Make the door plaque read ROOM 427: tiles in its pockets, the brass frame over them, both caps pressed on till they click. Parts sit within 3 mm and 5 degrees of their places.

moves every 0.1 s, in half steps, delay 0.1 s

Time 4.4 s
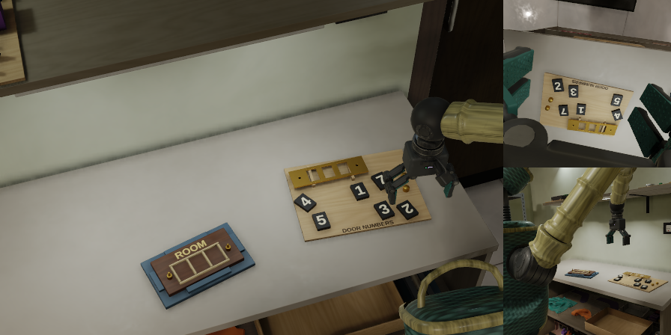C549 R582832520500600500401500488112e672732453

hold
B500500506
B500500521
R496500501 B500500537
B500500543
B500500538
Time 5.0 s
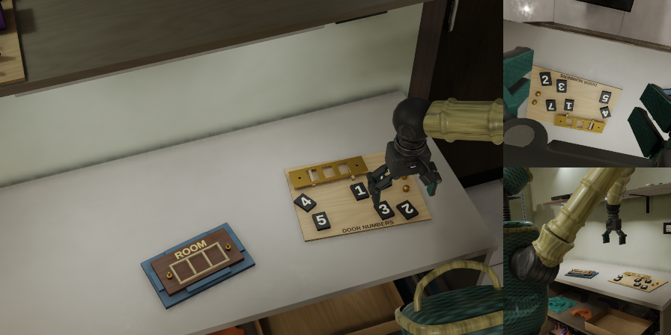C549 R567832520499600500402499479112e663732462

B500500522
hold
R504498499
R502500499
hold
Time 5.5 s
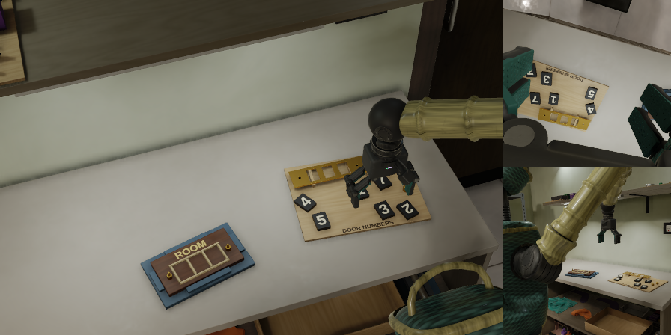C549 R561832520499600500403500475112e659732465

hold
hold
R494506507500498500460
R488516515500496500460
R478528529500492500460
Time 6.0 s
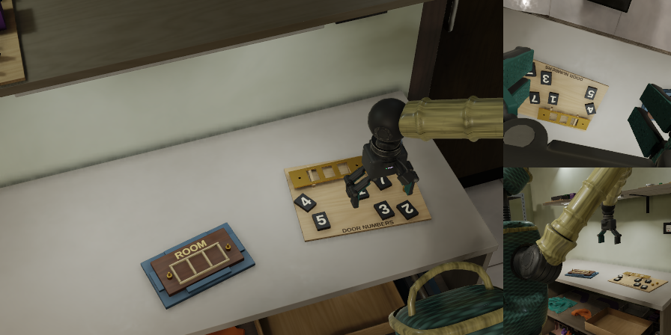C549 R560834521499600500403500474102e658733467

R470538542500490500460
R464550552500488500471e457532555
R457560561500486500500e452540564
R454564566500484500500e446544564
R451566568502484501500e444548562
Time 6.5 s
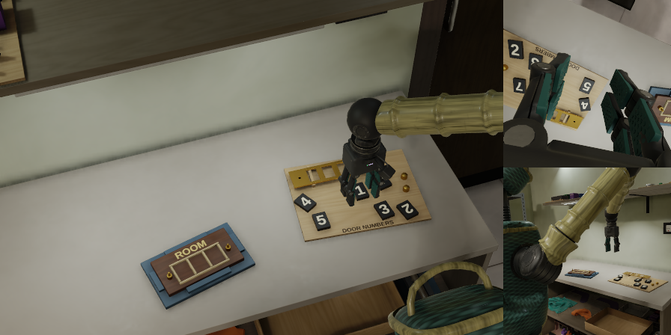C549 R550848536500600499407500462050e645742482

R452566566502484501500
R454568566502484501500
R454568566501484502500
R454568564501484502500e448564555
R454570564502484501500e449568553
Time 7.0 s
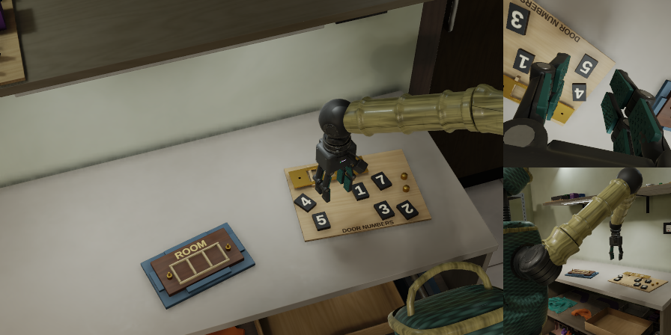C549 R537867554500600499414500449050e630758498

R457572563502484501500
R460568558502484501500
R464562551502484501500
R471554540502484501500
R479546532502486501500e477548523
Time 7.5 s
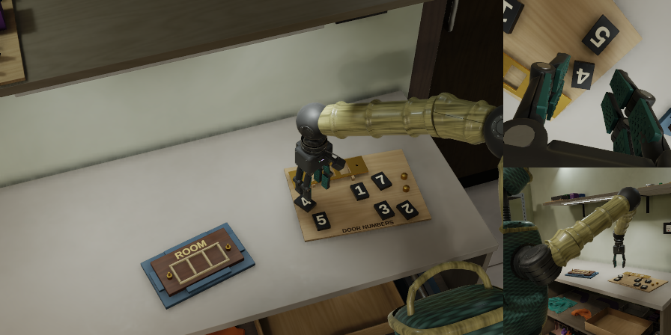C549 R527884569501600499423500436050e616775508

R486534521501486502500
R493526513501488502500
R497514505502492501500
R498508501
R498502499500498500500
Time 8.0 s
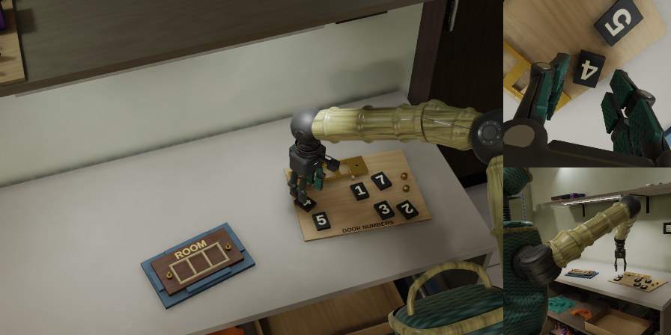C549 R525891573500600500429500430050e614781511

R500502500500498500500
hold
hold
hold
hold
R499514498
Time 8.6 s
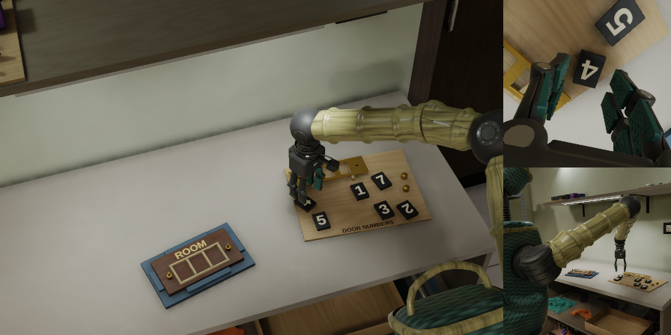C549 R525891573500600500430500429050e614781511

R499530498
R499538498
R498538499
R499530498
R501520498
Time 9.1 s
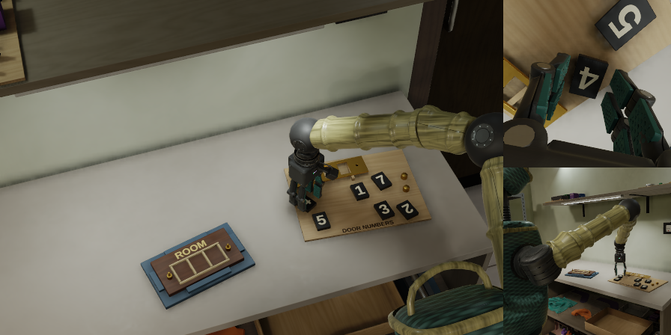C549 R525900572500600500430500429050e612785513

R500510500
hold
hold
R500498500500500500460
R500498500500500500460e506504502
R500500500500500500460
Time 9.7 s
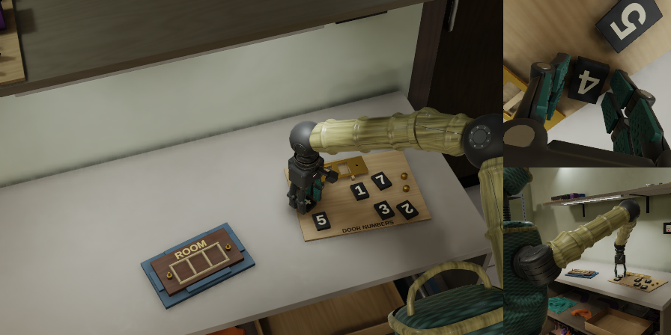C549 R525901572500600500430500429043e612786513

R501502498500500500465
hold
hold
hold
R500488500
R498474499
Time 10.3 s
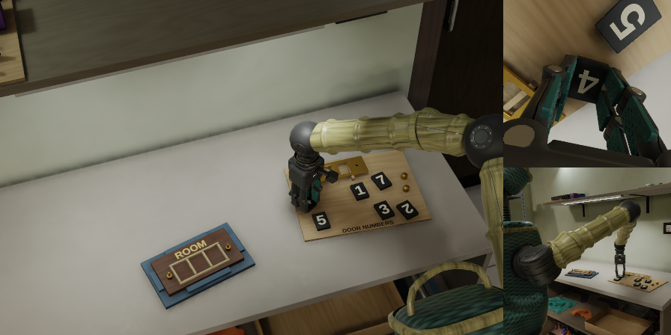C549 R525901572500600500430500429035e612786513

R489452493
R477440484e495468486
R453440467500502500500e479468484
R430448451500504500500e459466481
R416458441501506498500e445470480
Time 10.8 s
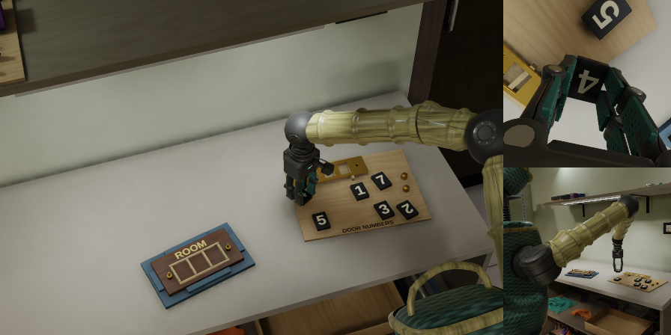C549 R517888567500600500429500430035e608777509

R412466440500506500500e439476480
R409474437500508500500e435482479
R411480437500508500500e433486480
R407484436500508500500e431490478
R407486436499510502500
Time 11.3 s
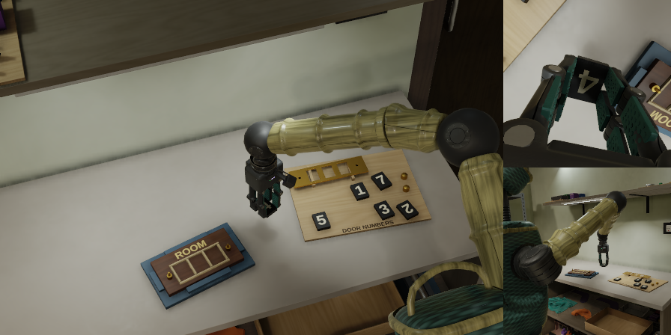C549 R493880551501600500424501435035e590772503

R408492434498510501500
R409494437500508500500e426500474
R407500436500508500500e426508474
R408504434500508500500e425510472
R413508438500508500500
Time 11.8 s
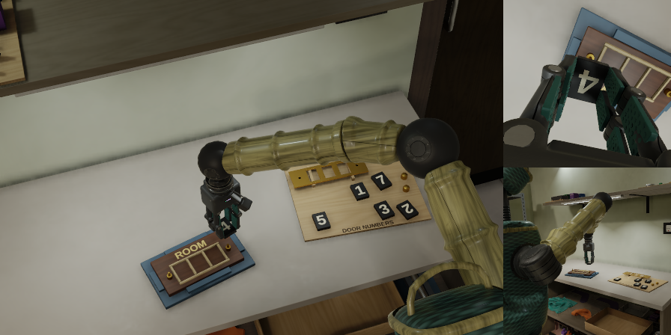C549 R467879533501600500419500442035e568773495

R422510444499508502500
R434514454499510502500
R448516464500510500500
R463520474500508500500e468518488
R477520484499506502500e482518497
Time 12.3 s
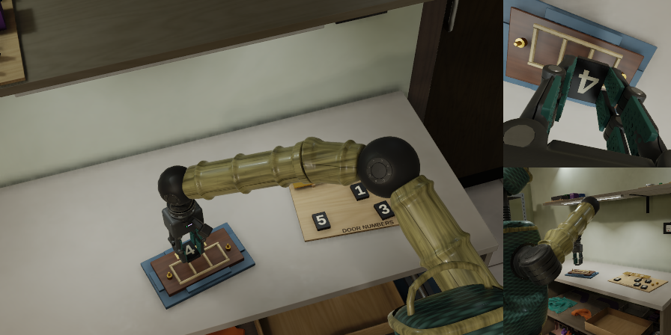C549 R449882520501600500414501449035e553777489

R489516493499504502500e492510500
R496510499e496504499
Re498502499
hold
hold
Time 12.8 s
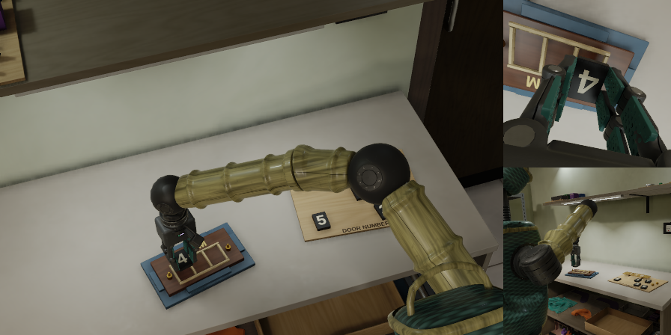C549 R446886519500600500413500451035e552779489

R500516500
R500534500
R499542502502502501500
R499538502
R501528498e494518507
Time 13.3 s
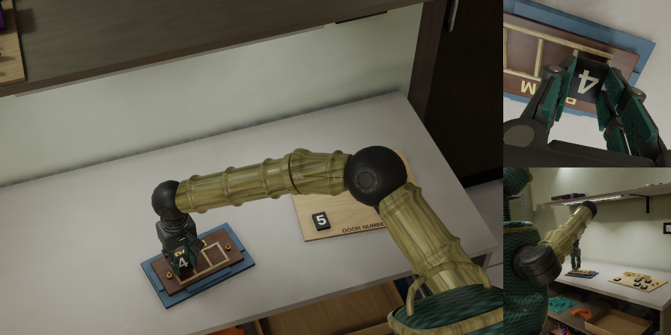C549 R446892519500600500412500452035e550782489

R501520498
R500512500
R500506500500500500510
R500502500501500498506
hold
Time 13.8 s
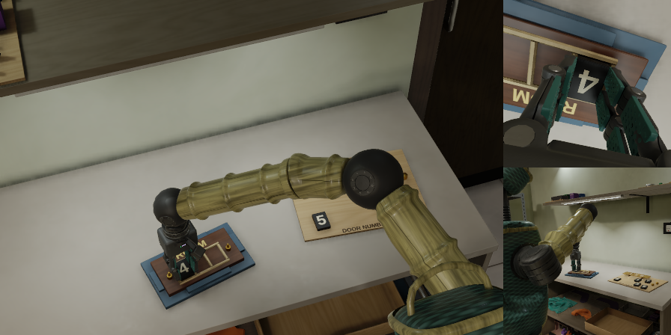C549 R446897519500600500412500452042e549784490

hold
hold
hold
R500486500
R504472501
R523464506
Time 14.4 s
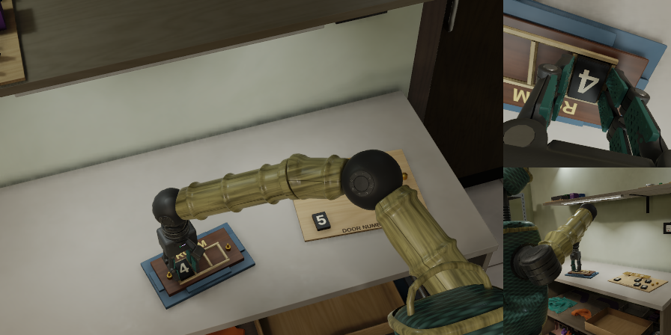C549 R446895519501600500413501452041e550783489

R546464512500502500523
R574468524500508500500e565456519
R593474531500514500500e581452521
R603482533500522500500e580452517
R605488532498528499500e578454510
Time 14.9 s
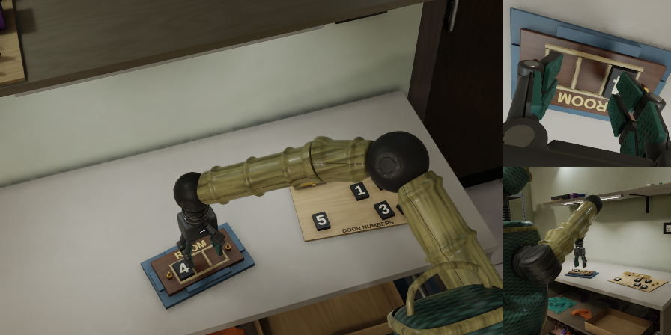C549 R462887524500600501410501457064e563773492

R607490532498532499500e577456508
R609492533500534500500e575460505
R607494534500534500500e572462502
R605496534499532498500e568468501
R605498534499532498500e566470501
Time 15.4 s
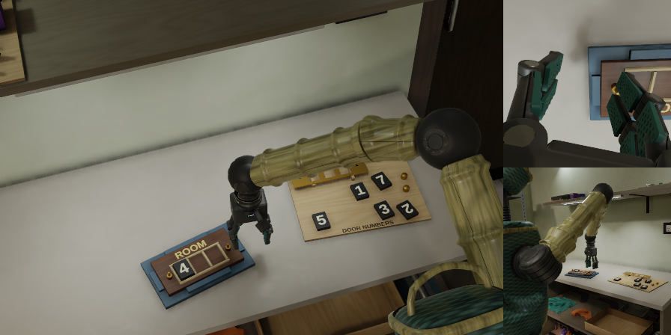C549 R494885534499600501401499488064e588759494

R609500535501534498500e567472497
R609500533501534498500e565474496
R607500532500532500500e565478496
R605502534500532500500e563480496
R607504534501532498500e559484495
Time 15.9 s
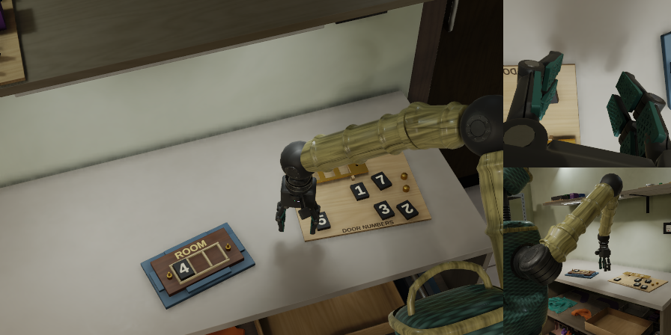C549 R524885543499600501402499520064e607752493

R607504532499532498500
R607506534498534499500
R607506534500534500500e557490494
R607508534501532498500e555494494
R605510534501532498500e553496495
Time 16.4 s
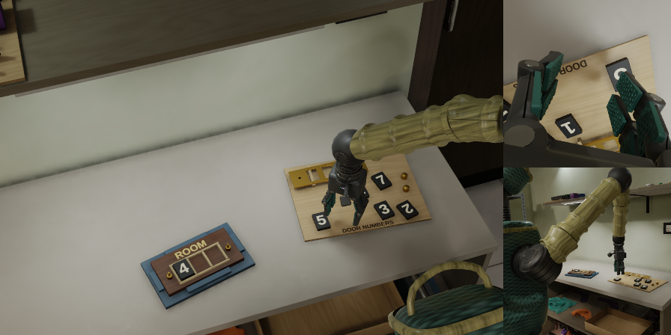C549 R554886552499600500413499550064e623749492

R603510531501532498500e550498497
R600512530501532498500e547500496
R592516528500532500500
R580516525500534500500
R565516521501534498500
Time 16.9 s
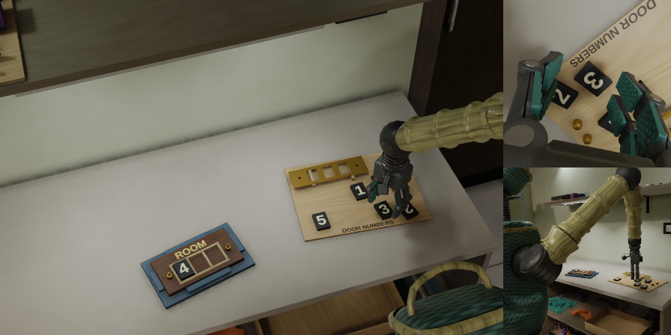C549 R581890560499600500432499574064e636750491

R546516514501530498500
R529514510501524498500
R515510506501518498500
R506508502500510500500e499504504
R500504500500504500500e503504503
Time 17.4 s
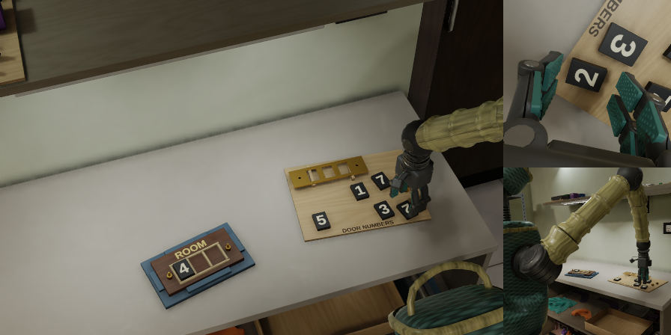C549 R591894564500600500451500587064e635751492

hold
hold
hold
hold
hold
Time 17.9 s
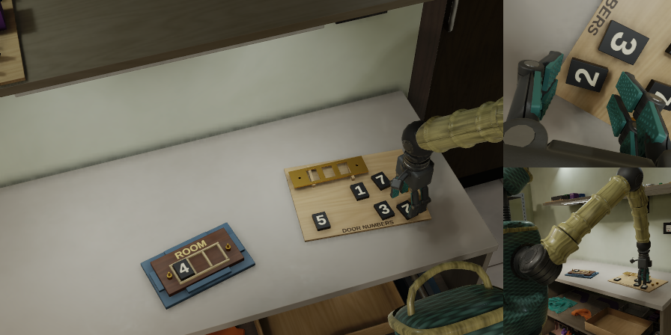C549 R591894564500600500452500588064e636751492

R498498499
hold
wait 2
R500510500
R500522500
R502528501
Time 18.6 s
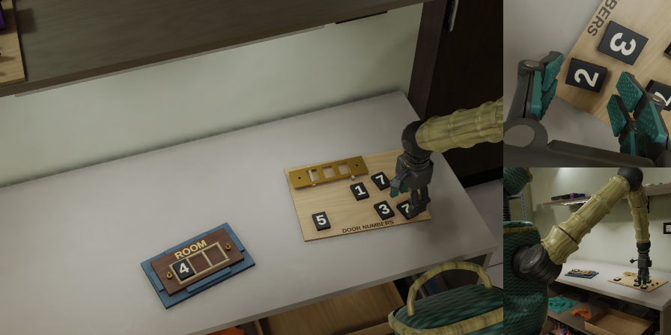C549 R591896564500600500452500588064e635752493

R502524501
R500518500
R499514498
R499508498
R500502500
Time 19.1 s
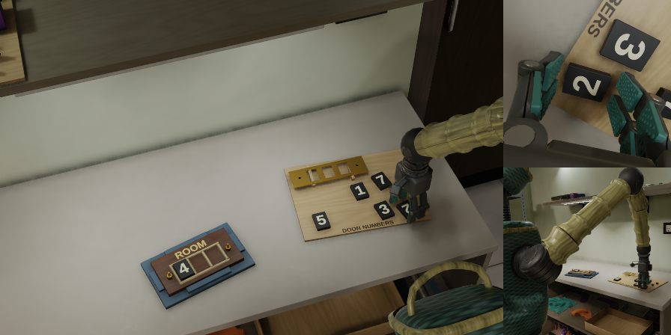C549 R591901564500600500452500588064e633754495

hold
R500500500500500500460
R500500500500500500460
R500500500500500500460
R500500500500500500460
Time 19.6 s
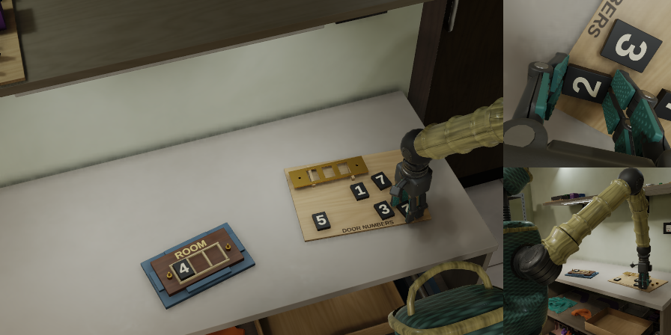C549 R591901564500600500452500588049e633755495

R498500499500500500490
R498500499500500500490
R501500498500500500490
R501500498
hold
hold
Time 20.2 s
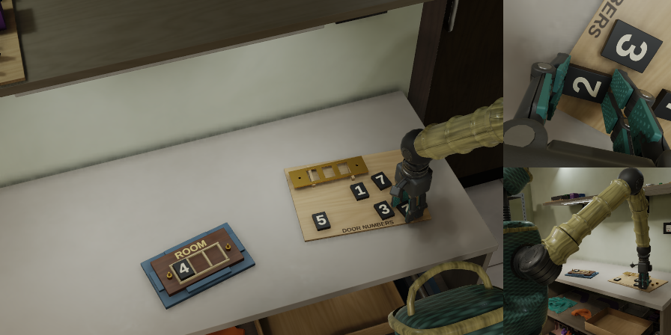C549 R591901564500600500452500588049e633755495

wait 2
R500488500
R498474499e511488490
R488458497e508480484
R475450491500498500500e497474479
R454452486500490500500e486476482
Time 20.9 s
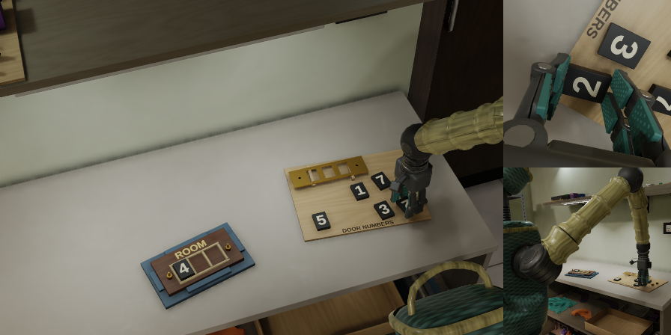C549 R588894563500600500452500588049e634750492

R439462482500480500500e478482488
R431470480500470500500e477490494
R427476477500460500500e484498500
R426482476500454500500e486504505
R427486479500450500500
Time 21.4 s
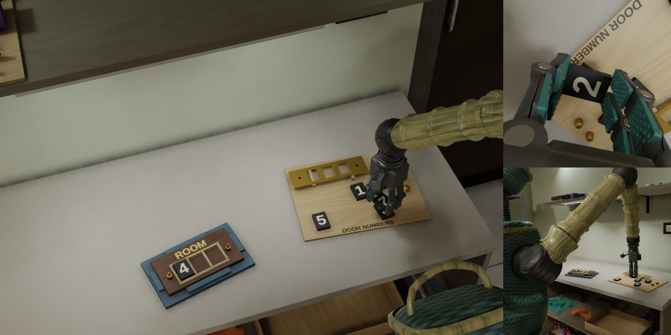C549 R570886557500600500427500569049e629748490

R425486478499450502500
R425488478499450502500
R424490476500450500500e480514513
R426492476500450500500
R425492478500450500500
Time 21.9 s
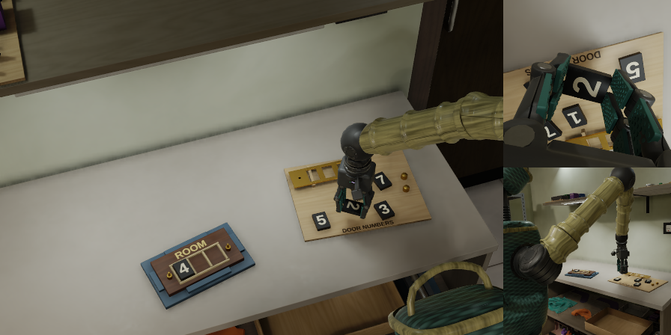C549 R549883551501600500404501527049e623750493

R423492478499450502500
R424494476499450502500e477522517
R425496478500450500500e477524517
R427498479500450500500
R425498478499450502500
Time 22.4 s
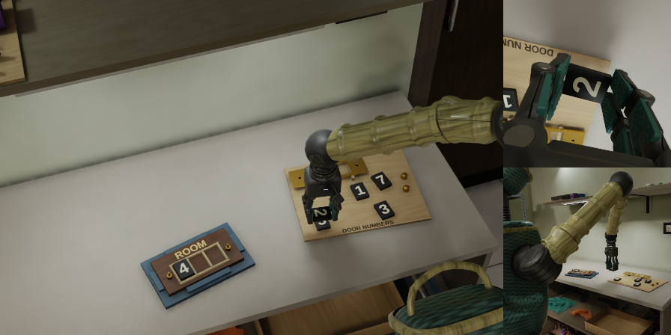C549 R529882546501600500402501479049e615756497

R424498476499450502500
R424498476500450500500e463526515
R424498476500450500500e463528515
R425500478500450500500e461530515
R425502478499450502500
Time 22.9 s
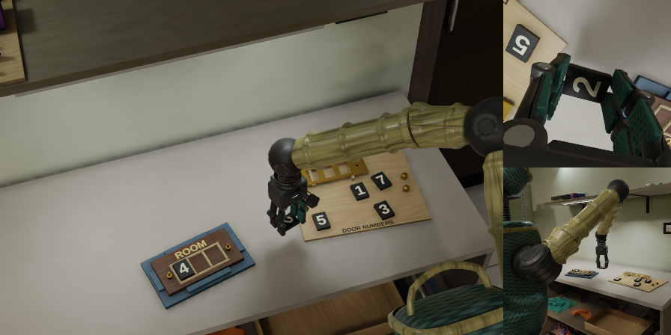C549 R508881539501600500423501436049e604763501

R425502478499450502500
R426502476500450500500
R424502476502450501500e452534508
R424506476501450502500
R427508479499450502500
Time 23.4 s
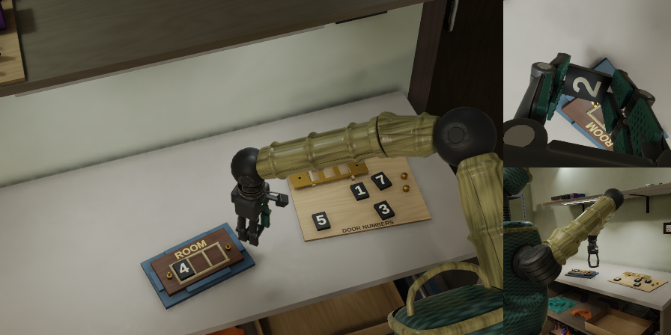C549 R487882533500600501462501408049e591772503

R427508479500450500500
R425508478500450500500e446538502
R426510476500450500500e448544503
R427514479500450500500e446544500
R435516481501450502500e453538498
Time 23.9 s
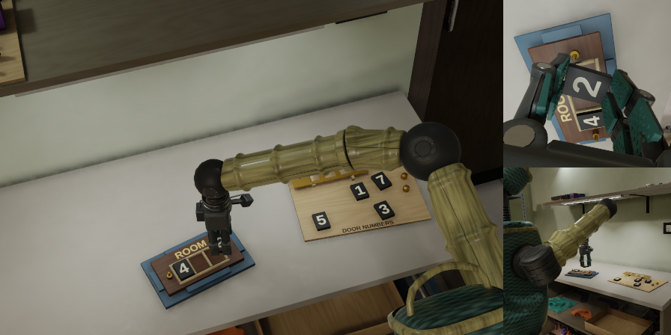C549 R467885527501600500509500400049e575783503

R442518483501452502500e459536498
R462518488500456500500e471534501
R477516494500462500500e482528504
R488514497499474502500
R497508497499484502500
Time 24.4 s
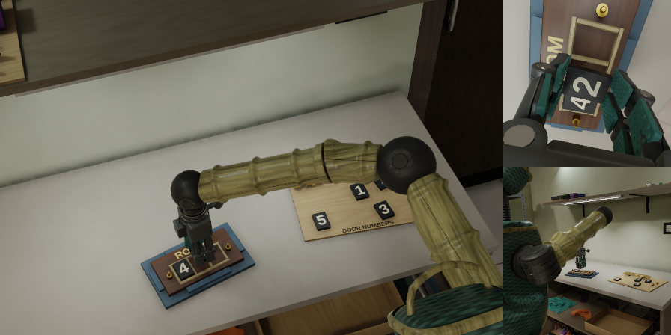C549 R457890525500600500545500411049e568792504

R498502499500492500500
hold
hold
hold
hold
hold
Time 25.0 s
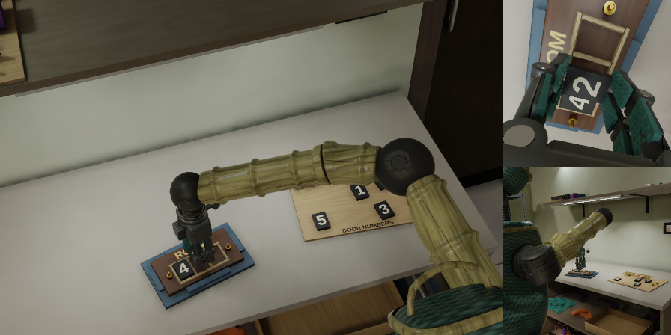C549 R456890525500600500549500413049e567792504

R501512498
R501522498
R501526498
R502522501
R502516499
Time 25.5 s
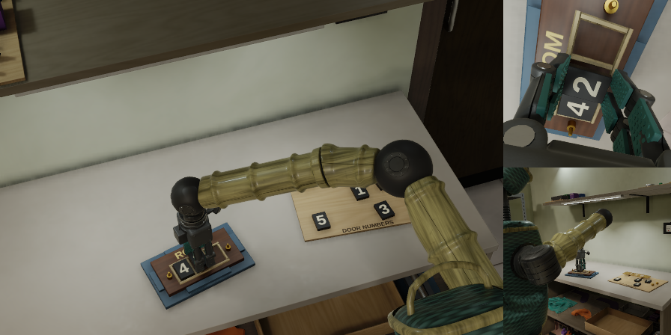C549 R457895524501600500549500413049e567794504

R500510500
R498508499
R498506499499500502515
hold
hold
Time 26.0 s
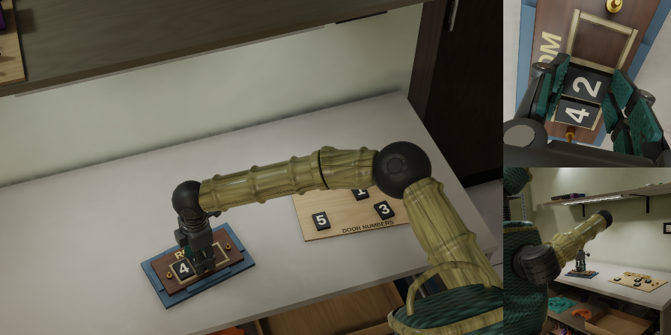C549 R457897524500600500549500413064e567795505

hold
hold
hold
R500488500
R504474501
R518466509e522482504
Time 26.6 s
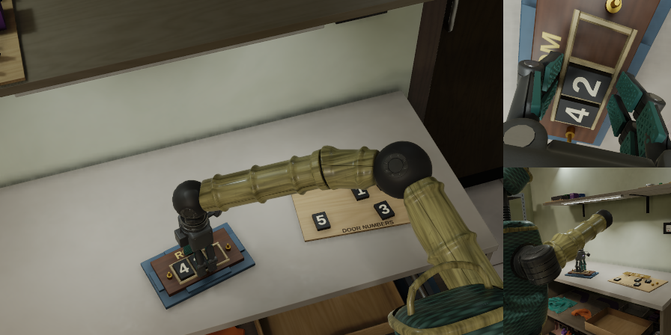C549 R457896524500600500549500413064e567794504

R536462520502500501496e539478510
R562468533e558474515
R580474542e574476519
R589480548e579482521
R592486551e582484519
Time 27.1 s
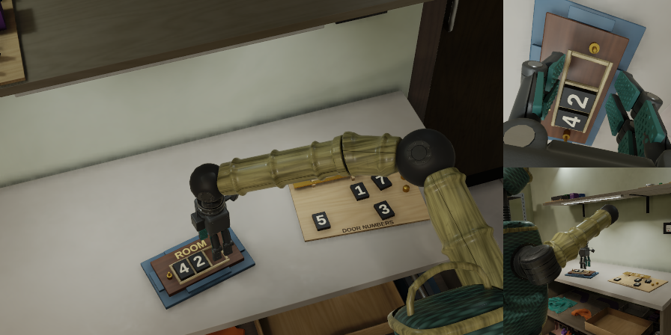C549 R471887532499600501549501413060e584787508

R594490551499502498500e582490517
R594492551e581492515
R594494551e582492511
R594496551e580494509
R594498551500502500500e578500508
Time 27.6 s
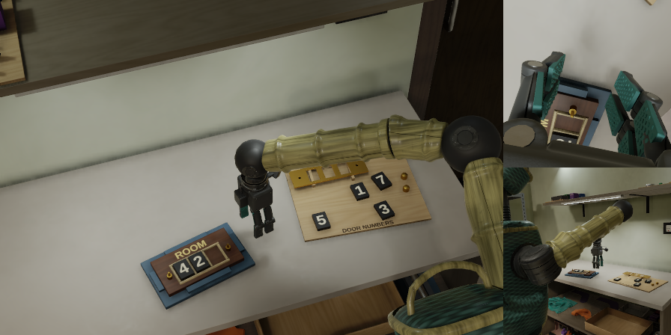C549 R497885546500600501548501412060e607785512

R594498551e577500506
R594500551e576502503
R593500549e572504502
R595502550e570506500
R594502551501502498500e569508497
